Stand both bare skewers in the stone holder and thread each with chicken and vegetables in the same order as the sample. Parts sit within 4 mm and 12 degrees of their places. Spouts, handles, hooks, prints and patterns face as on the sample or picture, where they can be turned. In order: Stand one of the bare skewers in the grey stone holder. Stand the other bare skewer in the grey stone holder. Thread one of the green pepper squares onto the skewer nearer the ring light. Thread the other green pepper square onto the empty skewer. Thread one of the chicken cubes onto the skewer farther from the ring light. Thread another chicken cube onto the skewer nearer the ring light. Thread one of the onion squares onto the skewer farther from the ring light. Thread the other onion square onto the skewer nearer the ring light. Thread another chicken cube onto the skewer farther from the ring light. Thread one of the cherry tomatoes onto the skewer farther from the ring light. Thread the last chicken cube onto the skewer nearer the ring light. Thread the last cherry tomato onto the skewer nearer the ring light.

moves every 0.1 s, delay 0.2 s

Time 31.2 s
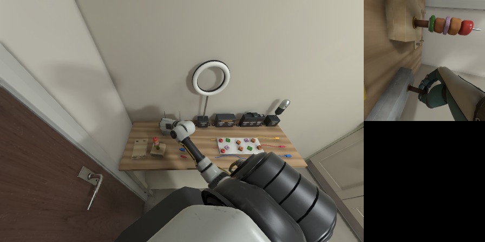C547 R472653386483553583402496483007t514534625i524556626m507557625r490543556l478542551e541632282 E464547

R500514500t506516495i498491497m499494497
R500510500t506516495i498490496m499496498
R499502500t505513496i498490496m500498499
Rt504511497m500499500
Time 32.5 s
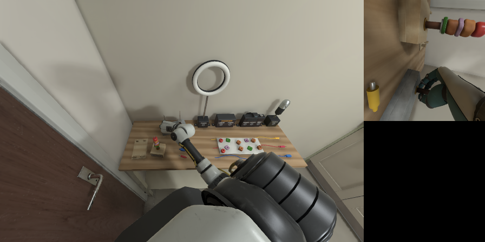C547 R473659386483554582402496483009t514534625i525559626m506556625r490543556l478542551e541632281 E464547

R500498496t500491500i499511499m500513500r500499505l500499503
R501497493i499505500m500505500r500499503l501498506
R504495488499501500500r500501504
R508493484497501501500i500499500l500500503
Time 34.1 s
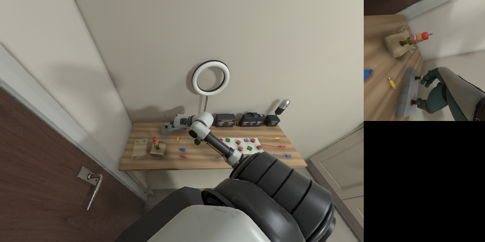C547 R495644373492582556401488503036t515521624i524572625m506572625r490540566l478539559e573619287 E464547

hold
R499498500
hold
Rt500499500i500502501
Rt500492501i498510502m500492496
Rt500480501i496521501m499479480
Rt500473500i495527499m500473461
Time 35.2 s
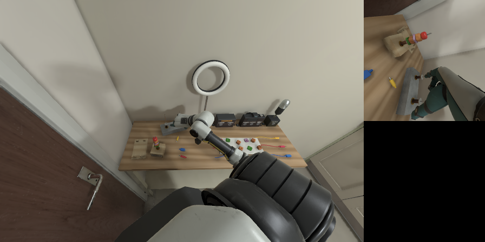C547 R496644373492583555401488504067t515492624i517604625m506544580r490540566l478539559e575618288 E464547

hold
B499501496
B495502483
B491505465
B487507450
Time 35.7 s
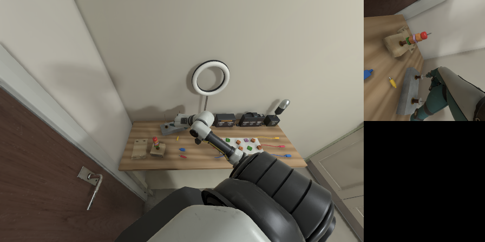C547 R496644373492583555401488504072t515488623i515606624m506544575r490540566l478539559e575618288 E464547

B484509441
B483509438
B483508440
B486507449
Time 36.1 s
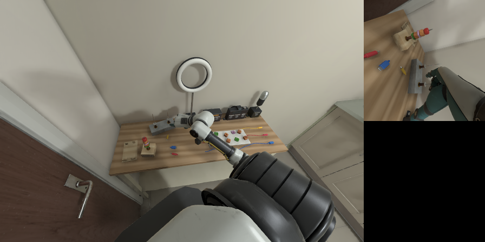C547 R496644373492583555401488504072t515488623i515606624m506544575r490540566l478539559e575618287 E464547

B490505461
R498501502 B495503479
hold
hold
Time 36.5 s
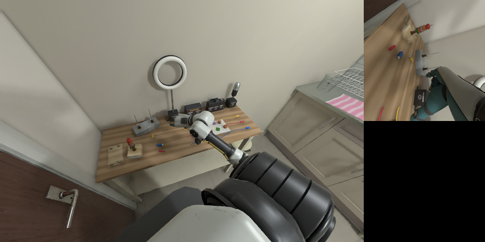C547 R496643374492583555401488504072t515488623i515606624m506544575r490540566l478539559e574618290 E464547

hold
hold
hold
hold
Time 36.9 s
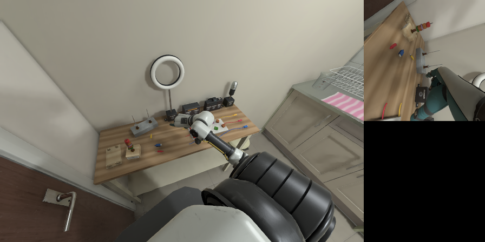C547 R497644373492583555401488504072t515488623i515606624m506544575r490540566l478539559e575618288 E464547

hold
hold
hold
R502501502498501500500t500515501i499489501
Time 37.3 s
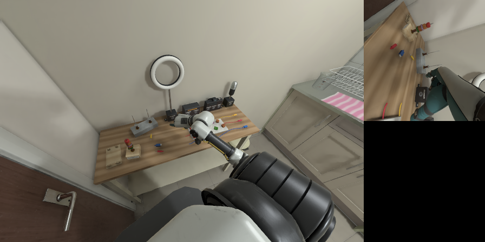C547 R496644373492583555401488504072t515488623i515606624m506544575r490540566l478539559e575618289 E464547

R507503505496501500500t500516501
R513506509493503500500t500513498i500487500
R519508513490504500500t500509493i500487489
R527511517486505500500t501511485i501486484
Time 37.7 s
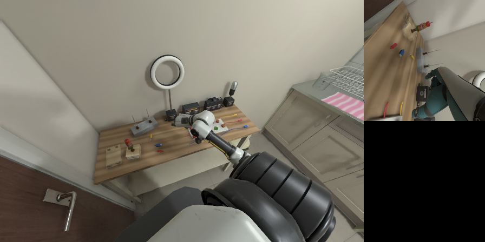C547 R497644374493584554401488505060t515496625i515598625m506544575r490540566l478539559e576617290 E464547

R534513519484507501500t501510485i501489485
R540514520482508501500t501509489
R542513520481508501500t499502499i500498499m500500499r500500499
R544512518481508502500t500501499i500498500r499500500
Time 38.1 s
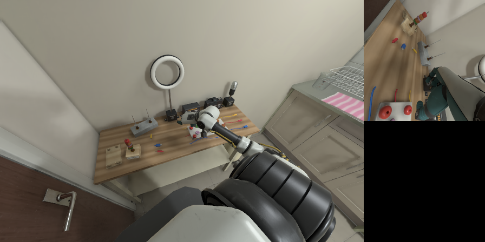C547 R508650380496593538402489514032t516514611i516578610m506544575r490540566l478539559e583607298 E464547

R546511516482509502500t500502499i500498499r499500500
R548510513482510502500t501506497i501495498m500500499r500500499l500500499
R551510511482510503500t500502499i500499499m500500501r501500500l501500500
R551509508483510504500t500502499i500497499m500499500
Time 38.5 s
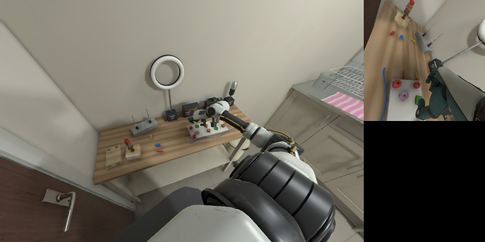C547 R527656387496599513404493528027t516518607i516575608m506544574r490540566l478539559e587596306 E464547

R550508505484509504500t500499500i500501500m500500501r500500501
R544506502486508503500i500501501
R537505499489507502500
R525504498492505501500
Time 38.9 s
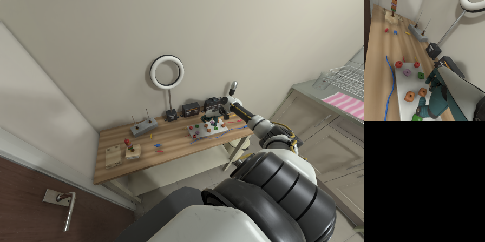C547 R547660390491599489410497542022t516521606i517572607m506543574r490540566l479539559e585592311 E464547

R516502497495504501500
hold
hold
hold
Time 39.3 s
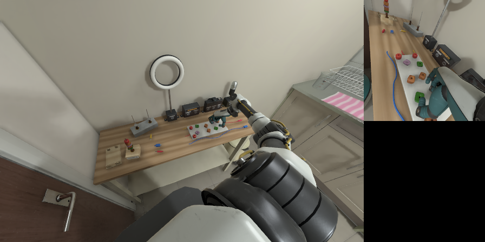C547 R559663390487597478413499550023t516520606i517574608m506544574r490540566l479539559e582592315 E464547

hold
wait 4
R499500498
R499503497
R499507497500499500500
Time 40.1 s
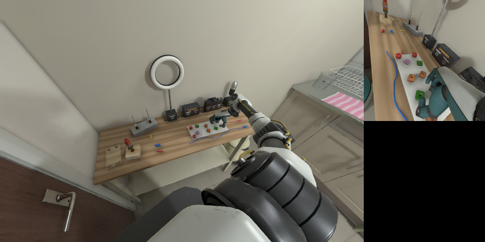C547 R559663390487597478414500550023t516520606i517574608m506544574r490540566l479539559e582592315 E464547

R500511498
R499513498
R499513498t501505501i501495500
R499509498
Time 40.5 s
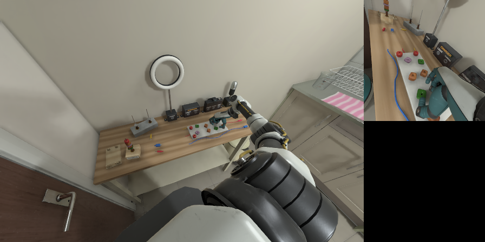C547 R559666389487597477413500550023t516520606i517574608m506544574r490540566l479539559e579594316 E464547

R499506498i500495500
Rt500502500i500495500
Ri500495500
Rt500502499i501495500
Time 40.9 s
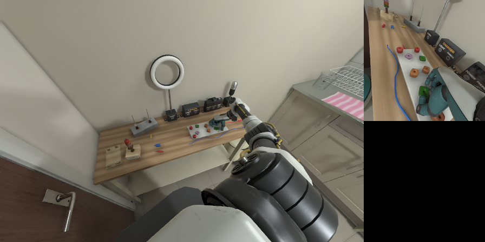C547 R560671389487596477413500550017t517525607i517569608m506544574r490540566l479539559e575596317 E464547

Rt500500499i500499500
Rt500501499i500498499m500500499r500500499
Rt500504498i500496497m500500497r500500497l500500498
Rt500505498i501494497
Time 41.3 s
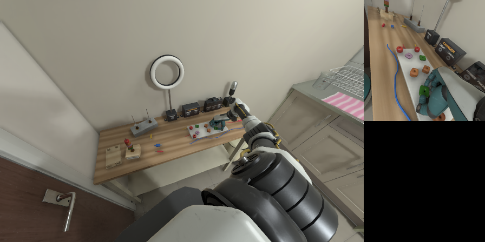C547 R560671389487597477413500549014t517525607i518565608m506544574r490540566l479539559e575596317 E464547

Rm500500497r500500497l500500497
Rt500506498i501492497m500500497r500500497
Rm500500497r500500497l501501498
Rm500500497r500500497l501501498
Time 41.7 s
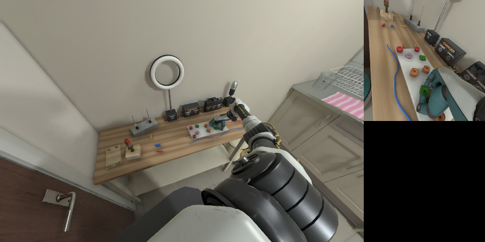C547 R560671389487597477413500550013t517526606i517565608m506544571r490540563l479539557e575596317 E464547

R499496498m500500497r500500497l500501498
R499494498
R496489498m500500497r500501497l500500498
R492484499500501499500
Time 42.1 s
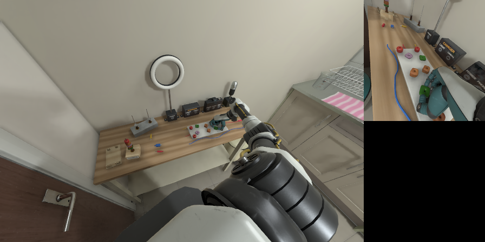C547 R560671389487597477413500549013t517527607i517565608m506544567r490540560l479540554e575596317 E464547

R485478500499502499500m500500497l500501498
R476474500498502500500
R467471500498503500500m500501499r499501499
R459470500498504500500
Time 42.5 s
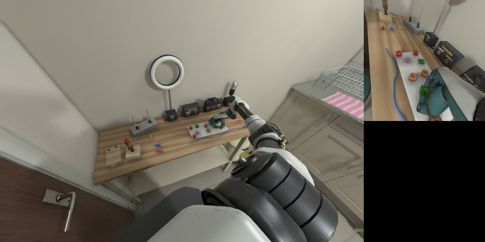C547 R557666390487597477414501551013t517527607i517565608m506544564r490541557l479541552e579595315 E464547

R452471500497505500500
R448473500497506500500r500502499
R446476499498506500500
R444477498499506500500
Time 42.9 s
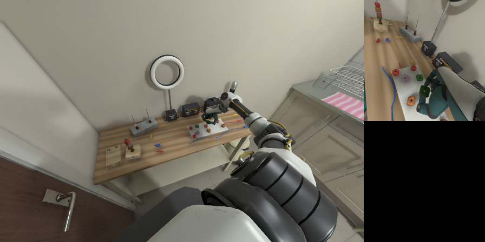C547 R541655390487596474416503555013t517527607i517565608m506545563r490541556l478542551e582593313 E464547

R445478497499506501500
R445479497499506501500
R444479497499507501500
R443479496500507501500
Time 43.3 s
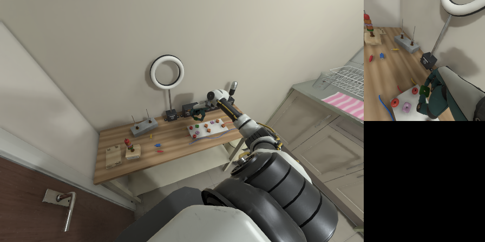C547 R519646389484595473421504561013t517527607i517565608m506545563r490543556l478542551e575600314 E464547

R444481496501507501500
R444482495501507501500
R443483495502507501500
R443484495502507500500
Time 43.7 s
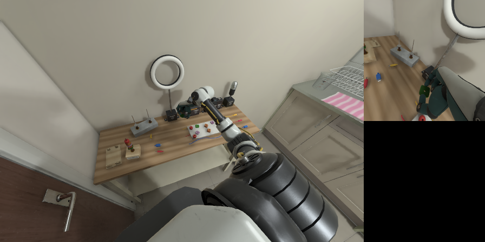C547 R497638388480595475427503569013t517527607i517565608m506545563r490543556l478542551e559610314 E464547

R443484496502507500500
R443485497502507500500
R444486501503507499500
R446489506503507498500
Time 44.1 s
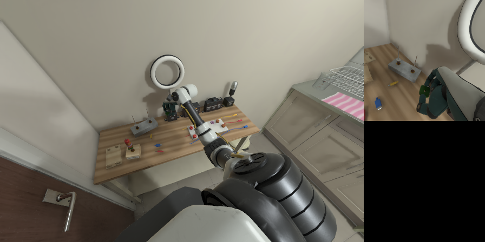C547 R474632387477595478435502576013t517527607i517565608m506545563r490543556l478542551e534616313 E464547

R452492512502506498500
R458495516502506499500
R467499518502506499500
R476502517502505499500
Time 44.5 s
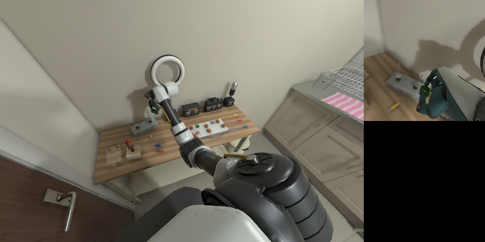C547 R452628390477596483442501581013t517527607i517565608m506545563r490543556l478542551e509613312 E464547

R485503514501503499500
R492502509
R497501504501501500500
R499500501501501500500
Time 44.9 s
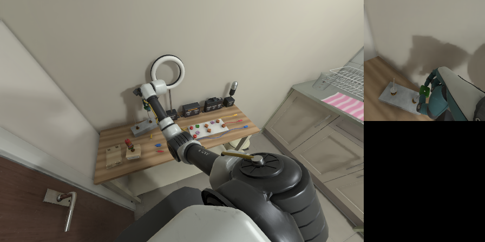C547 R442629397478596486447500585013t517527607i517565608m506545563r490543556l478542551e499605314 E464547

hold
hold
R500499498
R500500498
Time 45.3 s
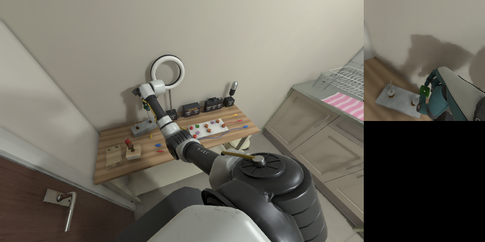C547 R441630399478597487448500586013t517527607i517565608m506545563r490543556l478542551e498604315 E464547

R500503498
R500505498
R500507498
R500507498
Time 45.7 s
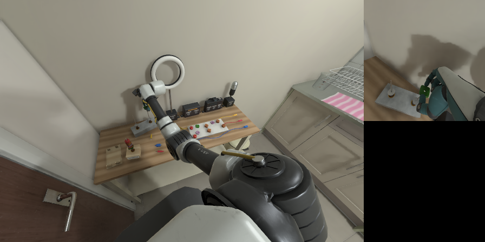C547 R441631398478597487448500586013t517527607i517565608m506545563r490543556l478542551e498604315 E464547

R500506498
R500505498
hold
hold
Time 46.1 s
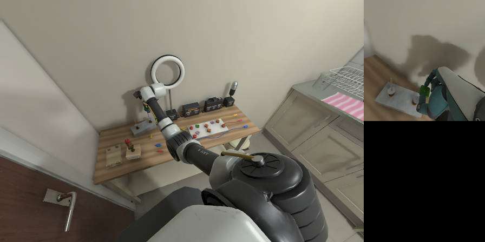C547 R441634398478597487448500586013t517527607i517565608m506545563r490543556l478542551e499605314 E464547

hold
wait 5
R500501499t500509496i502490496
R500505499i502489495
R501510498t500510496
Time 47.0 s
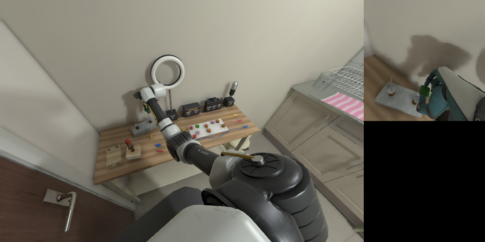C547 R441635398478597487448500586013t517527607i517565608m506545563r490543556l478542551e499605314 E464547

R500514498
R500516499
R500516499
R500516498t500510495
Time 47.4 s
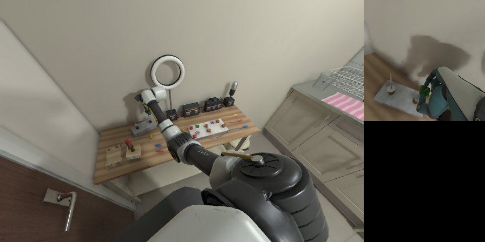C547 R441639399478597487448500586013t517527607i517565608m506545563r490543556l478542551e499606314 E464547

R500517498
R499517498
R500516498
R500516498
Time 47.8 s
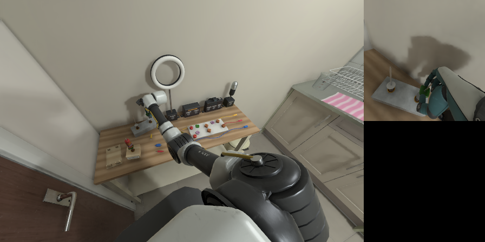C547 R441647399478597487448500586013t517527607i517565608m506545563r490543556l478542551e500607313 E464547

R500516499
R500515499
R499513499
R499510499
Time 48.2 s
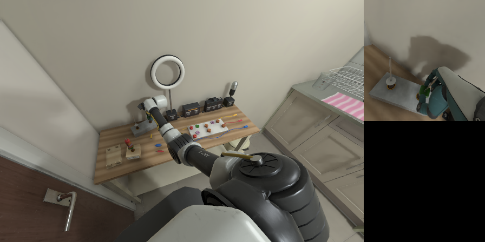C547 R441654398478597487448500585013t517527607i517565608m506545563r490543556l478542551e500607313 E464547

R499506498
R500504498
hold
hold
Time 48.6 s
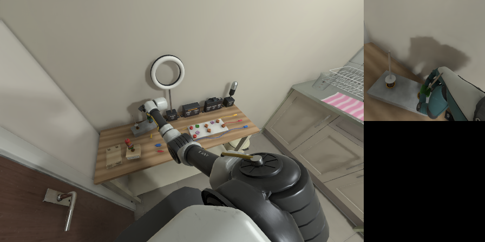C547 R441657399477597487448499586012t518528606i518564607m506545563r490543556l478542551e499607313 E464547

hold
hold
hold
hold
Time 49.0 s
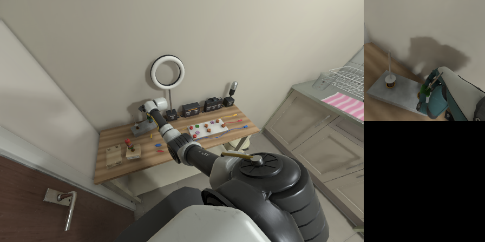C547 R441657399477597487448499586012t518528606i518564607m506545563r490543556l478542551e499607313 E464547

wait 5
Rt499508498
hold
hold
hold
hold
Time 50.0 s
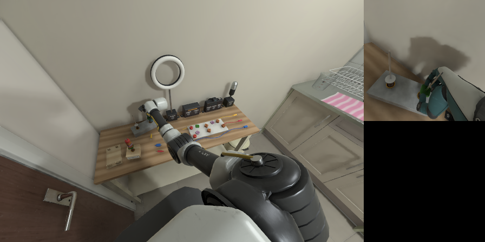C547 R441657399477597487448499586012t518528606i518564607m506545563r490543556l478542551e499607313 E464547

hold
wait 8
R500503498t499504498i501494498
R500501498t500501500i500499500
R500500498t500498500i500502500
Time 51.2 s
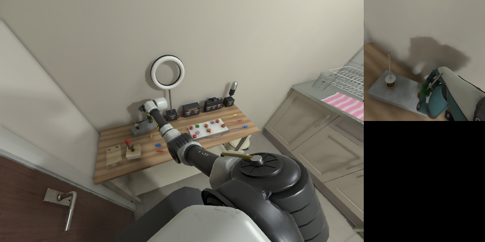C547 R441657399477597487448499586012t518528606i518564607m506545563r490543556l478542551e499607313 E464547

R500499498t500495502i500504500
R500497498t499492501i499508500m500499502r500499502l500499501
R500493499t498491501i499508500m500499506r500498504l501498503
R502488499t499496499i499505500m500498507r500498507l501498506
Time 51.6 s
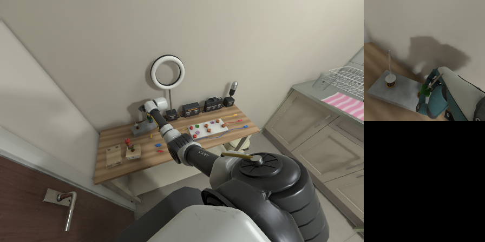C547 R441657399478597487448500586015t518526606i518567607m506545563r490543556l478542551e500607313 E464547

R506487498500501500500t500500499i500501500m500500506l500500504
R513487497501502500500t500502499m500500505l500500502
R520487496501503500500r500500502l500500502
R528489494501504501500m500500502r500500502
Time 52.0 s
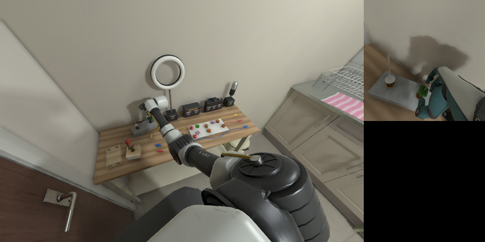C547 R442654398478597487449500586025t517519607i516574607m506543570r490541562l479540556e501608312 E464547

R535491492500505501500m500500501r500500502
R542496491500506500500r500500502l500500501
R548499490501506500500
R553504490501507500500l501500501
